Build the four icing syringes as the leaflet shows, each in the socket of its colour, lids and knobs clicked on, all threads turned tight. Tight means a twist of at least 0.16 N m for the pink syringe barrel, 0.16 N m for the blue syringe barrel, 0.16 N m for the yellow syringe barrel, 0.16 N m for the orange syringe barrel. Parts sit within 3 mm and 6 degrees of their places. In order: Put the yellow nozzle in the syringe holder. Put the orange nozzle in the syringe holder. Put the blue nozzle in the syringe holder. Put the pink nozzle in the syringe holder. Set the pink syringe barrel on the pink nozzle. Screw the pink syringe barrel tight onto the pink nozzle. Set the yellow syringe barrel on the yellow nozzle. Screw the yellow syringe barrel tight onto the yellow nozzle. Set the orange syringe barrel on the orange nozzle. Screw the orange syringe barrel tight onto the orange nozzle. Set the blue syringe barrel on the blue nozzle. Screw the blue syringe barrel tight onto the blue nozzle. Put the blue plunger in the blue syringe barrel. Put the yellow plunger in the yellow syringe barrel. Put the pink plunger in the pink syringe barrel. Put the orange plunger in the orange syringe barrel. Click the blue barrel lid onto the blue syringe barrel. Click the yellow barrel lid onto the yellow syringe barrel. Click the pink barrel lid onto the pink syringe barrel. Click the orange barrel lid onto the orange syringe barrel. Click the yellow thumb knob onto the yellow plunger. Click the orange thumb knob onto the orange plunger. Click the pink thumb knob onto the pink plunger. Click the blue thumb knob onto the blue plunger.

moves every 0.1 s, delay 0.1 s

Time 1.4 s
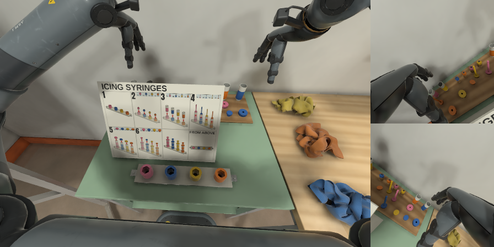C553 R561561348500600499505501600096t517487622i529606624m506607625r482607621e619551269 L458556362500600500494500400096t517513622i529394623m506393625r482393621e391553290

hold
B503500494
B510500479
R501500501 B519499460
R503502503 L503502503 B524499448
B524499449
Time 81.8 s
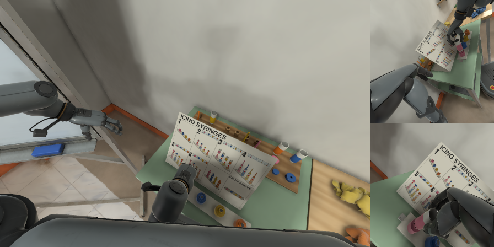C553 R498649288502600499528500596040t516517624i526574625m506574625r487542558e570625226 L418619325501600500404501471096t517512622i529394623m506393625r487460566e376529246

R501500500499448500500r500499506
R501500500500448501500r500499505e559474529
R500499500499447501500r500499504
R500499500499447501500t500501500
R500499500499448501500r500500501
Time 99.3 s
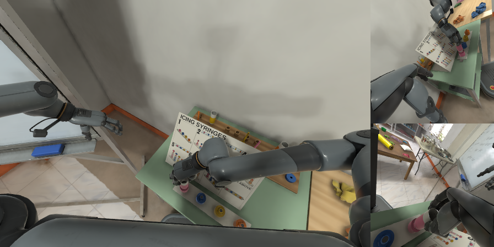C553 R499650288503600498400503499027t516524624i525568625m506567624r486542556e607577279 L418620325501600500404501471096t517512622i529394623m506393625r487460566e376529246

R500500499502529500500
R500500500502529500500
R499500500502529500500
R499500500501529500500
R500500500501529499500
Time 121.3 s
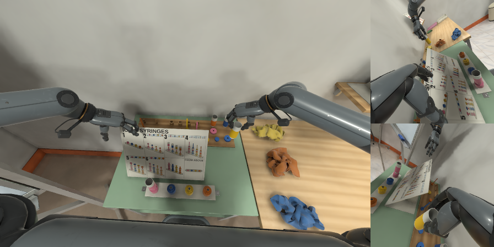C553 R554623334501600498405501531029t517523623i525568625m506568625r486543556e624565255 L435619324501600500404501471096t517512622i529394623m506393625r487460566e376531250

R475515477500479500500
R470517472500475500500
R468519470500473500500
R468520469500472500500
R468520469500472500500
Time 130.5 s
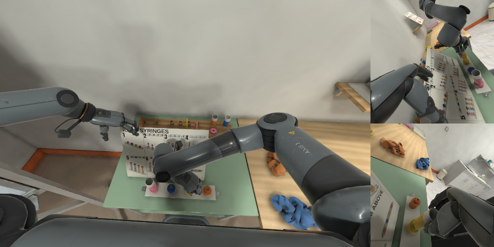C553 R506663288502600499584497445033t517522624i526570625m506571624r487540566e562581301 L435619324501600500404501471096t517512622i529394623m506393625r487460566e376531250

Rt500499500i500501500m500496500
Rt501504499i500498499m500499500
Rt501513498i500495499m500497499r500501498
Rt501516497i499493499m500496499r500500497
Rt501514497m500495498r500500497
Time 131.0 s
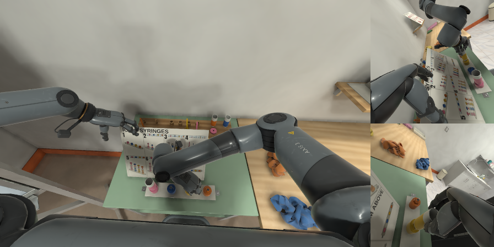C553 R506663288502600499584497445029t517524624i526570625m506570625r487540564e562581301 L435619324501600500404501471096t517512622i529394623m506393625r487460566e376531250

Rt501513497i499491498m500493498r500500497
Rr500500497
Rt501514497r500500497
R500500500500503501500m500493498r500500497
R500500500500514500500t502515496i499491498
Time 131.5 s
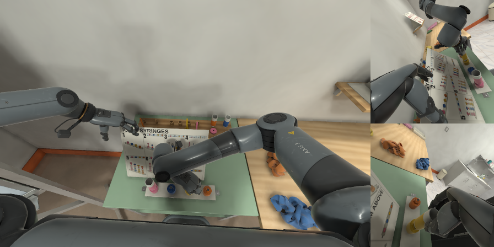C553 R506663288502600499583498444029t516524624i526569625m506569624r487540560e563581301 L435619324501600500404501471096t517512622i529394623m506393625r487460566e376531250

R500500500500526500500t502516496m500492498r500501498
R500500500500539500500r500501498
R500500500500548500500m500492497e531506489
R500501500500552500500t503518496i499490498m500491497r500501499
R500501499500552500500t503519495
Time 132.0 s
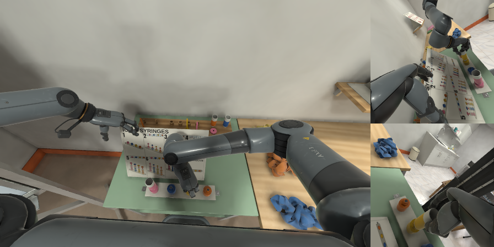C553 R506664287502600499522498403029t516524623i525569625m506569624r487541557e576585296 L435620324501600500404501471096t517512622i529394623m506393625r487460566e376531250

R500500499500552500500r500501499
R500500500501552500500i499490497e542503476
R500501500501552500500
R500501500500552501500
R500500500500552501500
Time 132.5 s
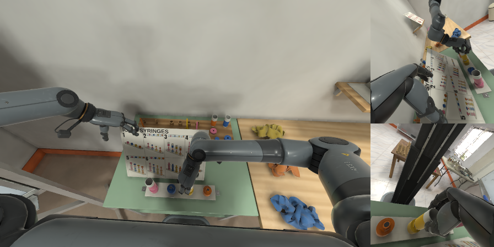C553 R505664287502600498431501427028t516524623i525568624m506569624r486542556e598587282 L435619324501600500404501471096t517512622i529394623m506393625r487460566e376531250

R500501500501552501500
R499501500501552501500
R499500499501552500500
R499500499501552500500
R499500500501552500500e491543422
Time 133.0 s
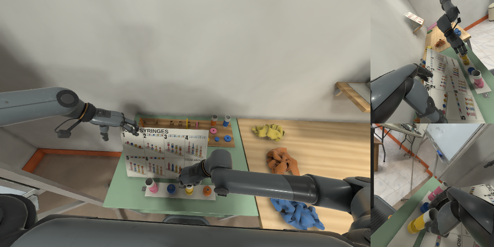C553 R505664287502600498401503516028t516524623i525568624m506569624r486542556e609598254 L435619324501600500404501471096t517512622i529394623m506393625r487460566e376531250

R499500500502552500500
R500500500502553499500
R500500500502553499500e452533431
R500500501502553499500t504520495m500491497
R500500501501552499500
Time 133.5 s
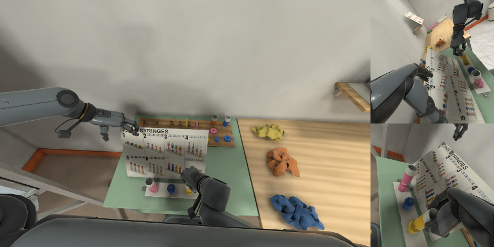C553 R504664287501600498468502595028t516524624i525568624m506569624r486542556e588617216 L435619324501600500404501471096t517512622i529394623m506393625r487460566e376531250

R500500500501549499500e439514465
R499500500501540498500
R499499500501529499500t502513497i499493499m500494498
R500499500500515499500t500503500i500498500m500499500
Rt500499500i500501500m500501500
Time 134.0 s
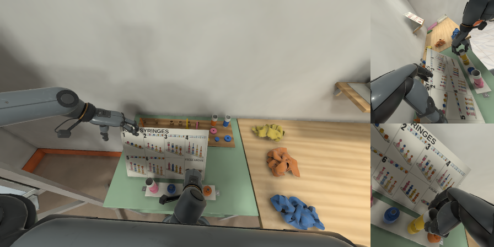C553 R504664287502600498522501598030t516523624i526569625m506569624r486542556e566621204 L435619324501600500404501471096t517512622i529394623m506393625r487460566e376531250

R500500500t500499500i500501500m500501500
R500500500500496500500t500499500i500502500m500502500
R500500500500486500500t500498500i500502500m500503500
R500500500500474500500t501494500i501507500m500507500r500499503e534495512
R500500500500461501500m500505500r500499505
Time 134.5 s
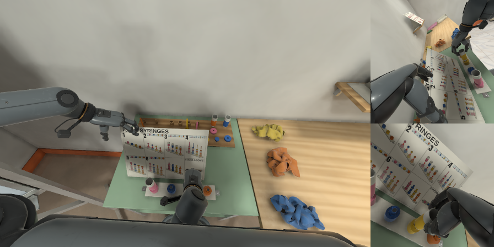C553 R504664287502600499501501600038t516519624i526573625m506574624r487542557e573621207 L435619324501600500404501471096t517512622i529394623m506393625r487460566e376531250

R500500500500452501500t501497500r500500506
R501500500500448501500i500501500r500499506e560482545
R500499500499448501500r500499505
R500499500499448500500
R499499499499448501500r500500502
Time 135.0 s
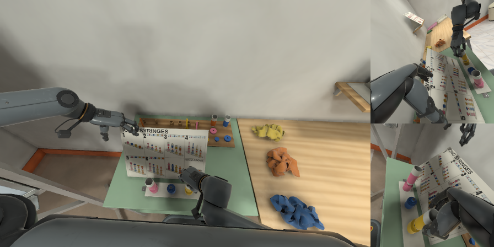C553 R504665287503600499419503559045t517516624i526577625m506577624r487541566e601610233 L435619324501600500404501471096t517512622i529394623m506393625r487460566e375531250

R500499500499448501500
R501499500499448501500
R502500500499449500500e498458573
R501499501499449500500
R500499500498448500500e475478555
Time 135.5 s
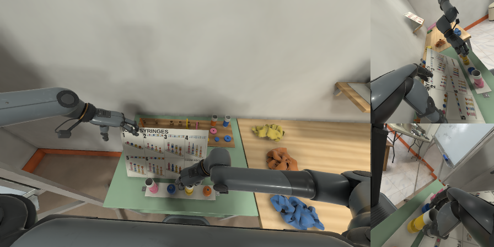C553 R505665287502600500409502458044t517516624i526577625m506577624r487541567e606588272 L435620324501600500404501471096t517512622i529394623m506393625r487460566e375531250

R500499499498448500500
R499498499499448500500
R500498500499448500500
R500499499499447499500
R500500499499447499500
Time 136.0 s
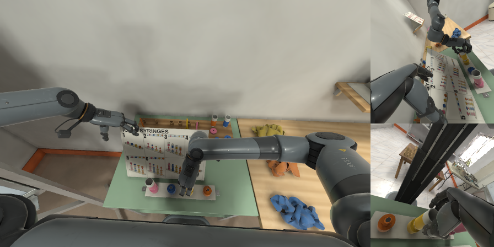C553 R506664287501600499485500401044t517516624i526577625m506577624r487541567e587585291 L435619324501600500404501471096t517512622i529394623m506393625r487460566e376531250

R500500500499448499500
R500499500500448500500
R500499500500448500500
R501500500500450499500t500505500i500496500m500496500e464490513
R500500500500460499500t500506500i499494500m500495500
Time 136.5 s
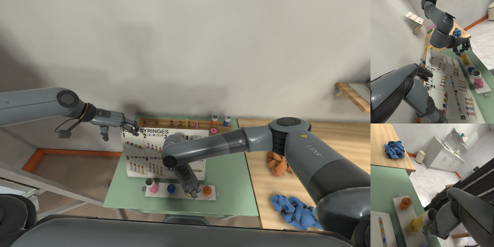C553 R506664288501600498565498424043t517517624i526576625m506576624r487541567e566582300 L435619324501600500404501471096t517512622i529394623m506393625r487460566e376531250

R500500500500472500500m500495500
R500500500500485500500t500505500i499494500m500495500
Rt500505500i499494500m500495500
Rt499500500i500497500m500495500
Rt500506498i500497499m500499499
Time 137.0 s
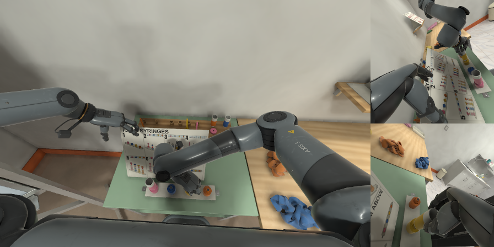C553 R506664288502600498583498444031t517522624i525569625m506569625r487541567e562580302 L435620324501600500404501471096t517512622i529394623m506393625r487460566e376531250

Rt501514496i500494498m500496498r500500498
Rt502522494i499491497m500493497r500500497
Ri499490497m500491497r500500497
Ri499489497r500500497
Rr500500497
